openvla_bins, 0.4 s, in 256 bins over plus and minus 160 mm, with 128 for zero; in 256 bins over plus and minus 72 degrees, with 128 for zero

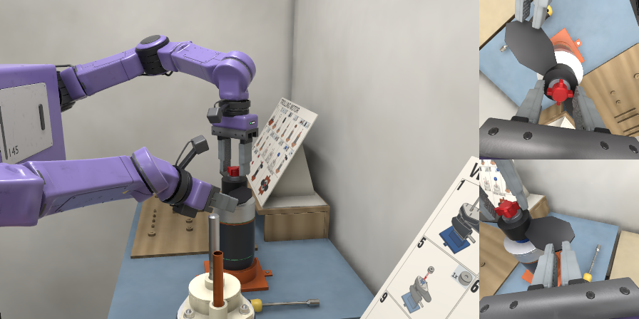R -25 88 830, 66 30 68, 66 20 -73, 12. L -11 18 925, 0 97 26, -79 -16 59, 44. Base. Camera 535, 0 -97 -26

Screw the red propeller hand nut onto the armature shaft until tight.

128 128 128 128 128 128 33 128 128 128 128 52 107 120 128 128 128
